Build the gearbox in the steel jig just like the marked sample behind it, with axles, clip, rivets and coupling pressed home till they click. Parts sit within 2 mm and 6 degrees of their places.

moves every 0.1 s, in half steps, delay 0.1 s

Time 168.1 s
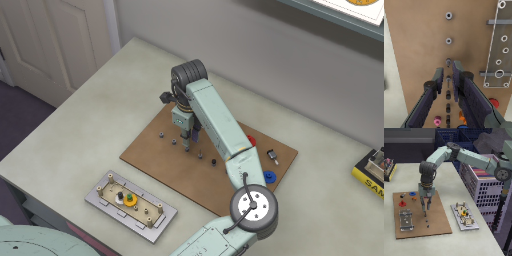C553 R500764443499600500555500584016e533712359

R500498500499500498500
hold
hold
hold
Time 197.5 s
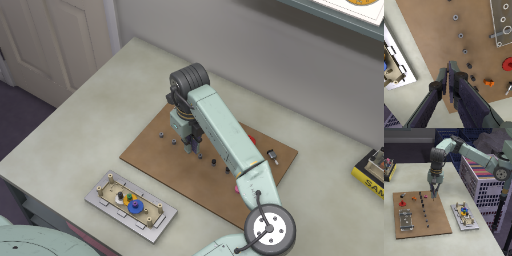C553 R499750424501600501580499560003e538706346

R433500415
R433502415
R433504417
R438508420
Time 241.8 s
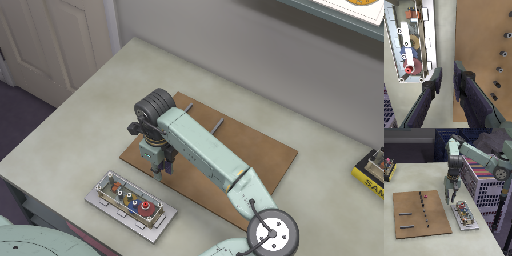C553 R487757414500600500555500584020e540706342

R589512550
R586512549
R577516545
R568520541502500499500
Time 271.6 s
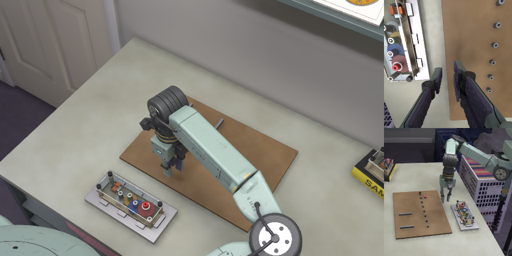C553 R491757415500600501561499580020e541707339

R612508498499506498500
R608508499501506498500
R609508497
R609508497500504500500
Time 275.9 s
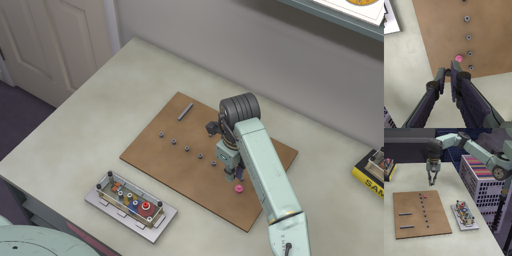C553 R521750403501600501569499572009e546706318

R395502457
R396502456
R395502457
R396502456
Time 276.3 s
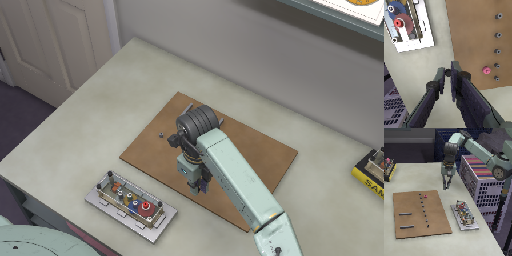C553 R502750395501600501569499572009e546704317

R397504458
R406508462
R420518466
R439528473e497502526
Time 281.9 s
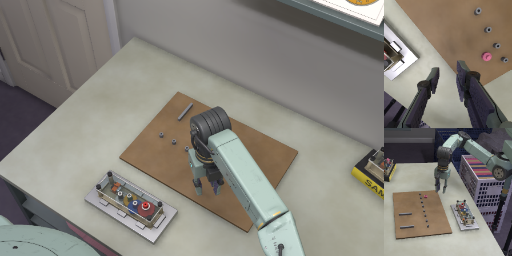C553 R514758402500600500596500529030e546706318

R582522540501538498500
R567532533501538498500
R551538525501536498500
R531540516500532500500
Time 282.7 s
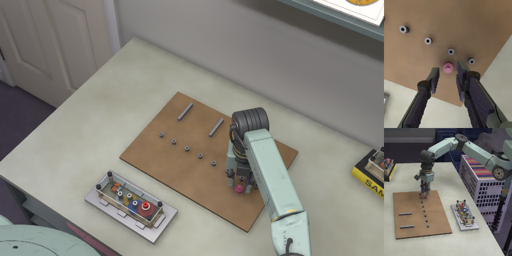C553 R533769411499600500599501485030e547710322

hold
R498512501
R498522501
R500528500
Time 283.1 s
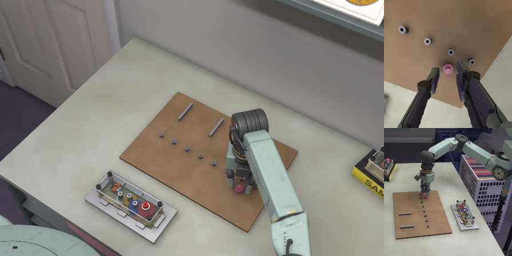C553 R533771411500600500599500485031e547711322

R500526500
R500516500
R500506500
hold
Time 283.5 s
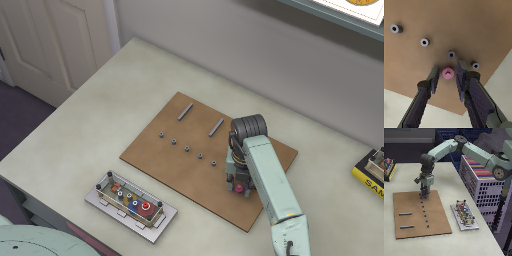C553 R533775411500600500599500485030e548713322

hold
hold
R500500500499500498470
hold
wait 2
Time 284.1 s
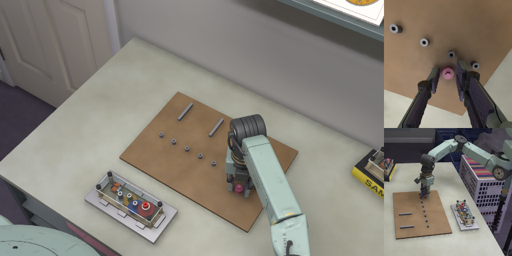C553 R533775411501600500599499485027e548713322

hold
hold
hold
hold
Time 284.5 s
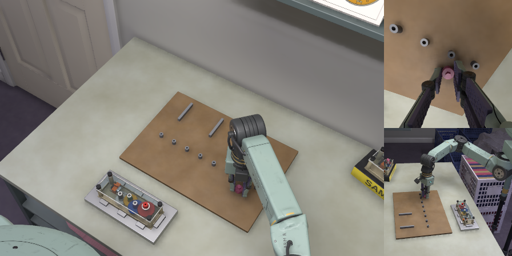C553 R533775411501600500599499485020e548713322

R500486500500498500500
R500464500500496500500
R496440499500488500500e496482499
R484424496501476502500
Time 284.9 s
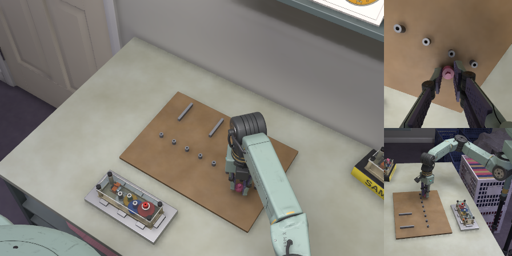C553 R533772411501600500599499487020e547711322

R464422489498466501500
R439430482498458501500
R416452474498454501500
R404476469500452500500
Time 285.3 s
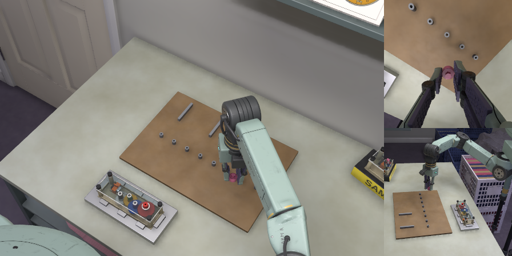C553 R526756409500600500599500510020e546705322

R395492467500450500500
R393500467499448502500
R394502469499448502500
R391502468499446502500
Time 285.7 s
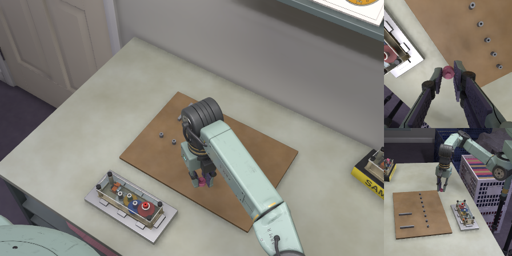C553 R505753402501600501589499545020e545704322

R398504468499448502500
R407506472499450502500
R421512478499454502500
R436520480498458501500
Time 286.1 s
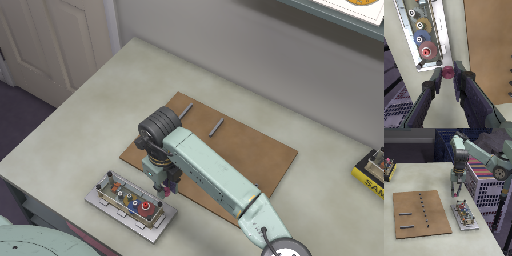C553 R483753396501600500566499575020e544704330

R452526484500462500500
R475530492501470502500
R489526497501480502500
hold
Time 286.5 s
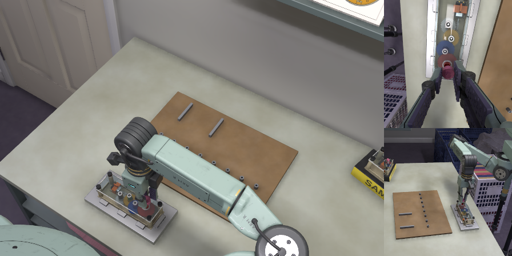C553 R473758393501600500542500591020e543707336

hold
R500500500
hold
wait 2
R500502500498500501500
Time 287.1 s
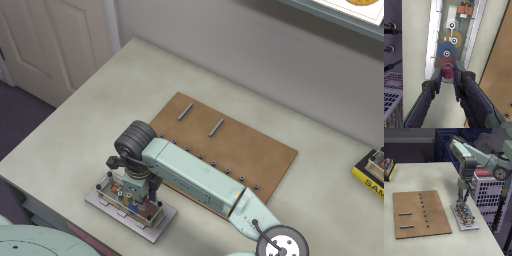C553 R472760392500600500539500592020e543708337

R500504500
R500506500498500501500
R500510500
R500512500
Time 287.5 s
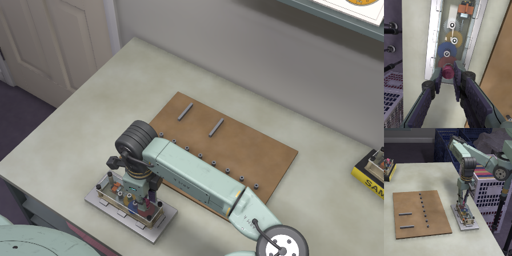C553 R472761393500600499539501592020e543709337

R500514500
hold
R502510499
hold
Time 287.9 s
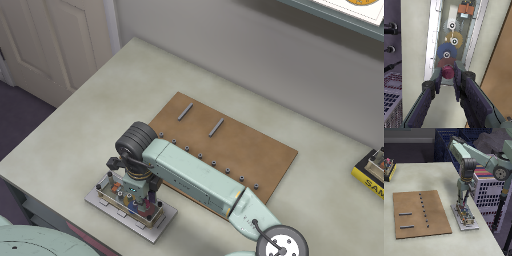C553 R472762393500600499539501592020e543709337

hold
R502514499
R502518499
R502520499
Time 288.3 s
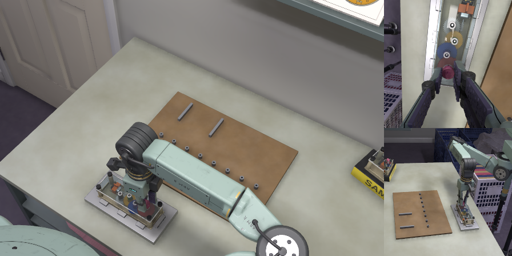C553 R472763393500600499539501592020e543710337

R502520499
hold
R502520499
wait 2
R502510499
R502502499498500499510
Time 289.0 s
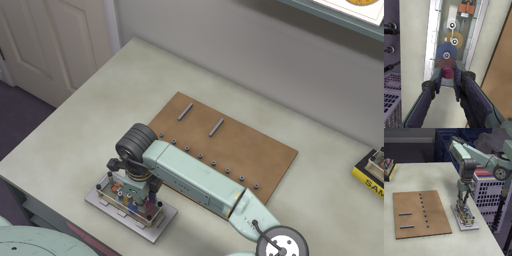C553 R472763393500600500539500592020e543710337

R502500499498500499508
hold
R499498498
hold
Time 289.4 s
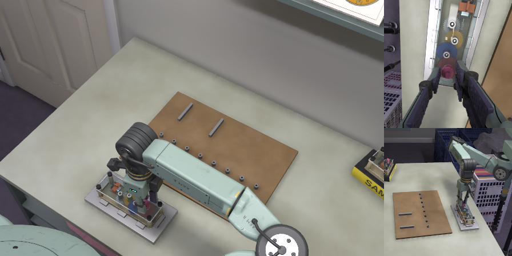C553 R473763393500600499539501592028e543710337

R500488500
R499474502500500500522
R495454504
R489440505500500500540
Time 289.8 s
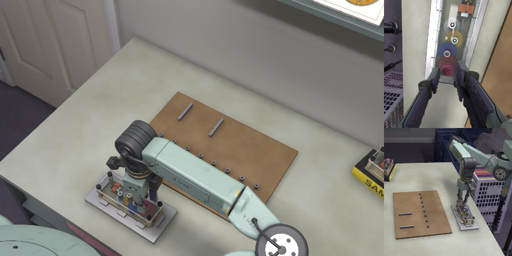C553 R472759393500600499539501592030e542707338

R475426515500500500540
R459422524500500500539
R448422529
R445432532
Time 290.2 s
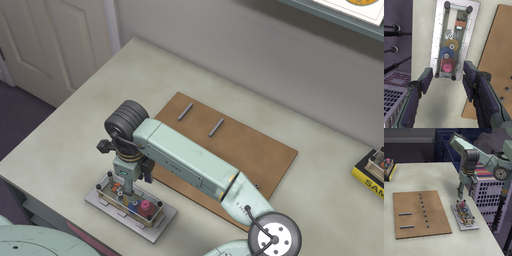C553 R467745395500600499539501592058e538700342

R454448527
R464466520
R482484509
hold
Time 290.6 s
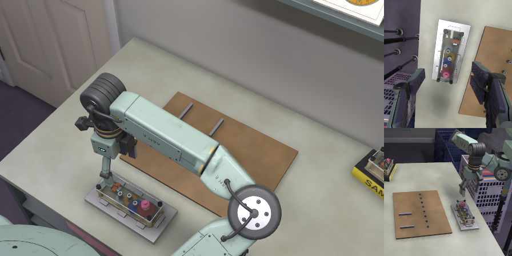C553 R458734401500600499539501592080e529692351

hold
hold
hold
hold
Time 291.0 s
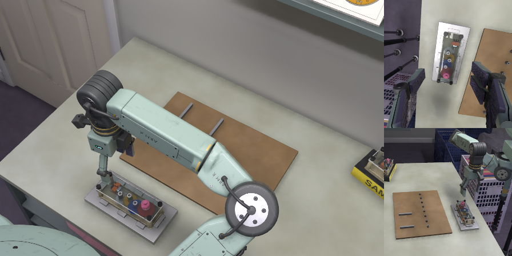C553 R457733401500600499539501592080e529692351

hold
hold
hold
hold
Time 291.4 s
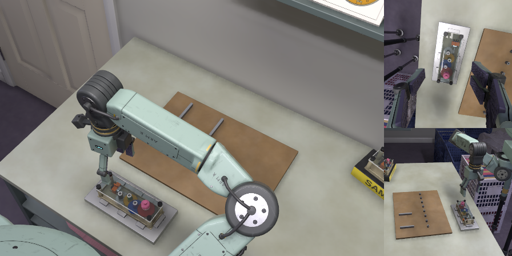C553 R457733401500600499539501592080e529692351

hold
hold
hold
hold
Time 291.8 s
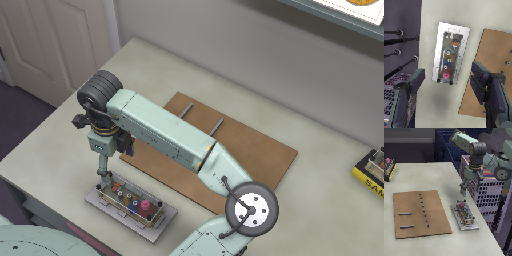C553 R457733401500600499539501592080e529692351

done
